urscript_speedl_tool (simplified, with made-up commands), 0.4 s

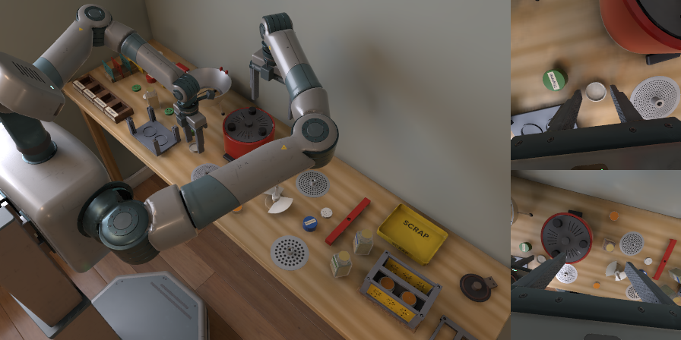R 52 842 935, 0 100 0, 77 0 -63, 128. L -221 1091 1000, 0 100 0, 66 0 -76, 61. Base. Camera 1117, 0 78 63, 100 0 0

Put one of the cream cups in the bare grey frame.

right: speedl(in_tool([0.000, 0.000, 0.000, 0.00, 0.00, 0.00]), a=5)
right: rq_move(0)
left: speedl(in_tool([-0.001, 0.000, 0.009, 0.00, 0.00, 0.00]), a=5)
left: rq_move(133)
set_base([0.000, 0.000, 0.000])
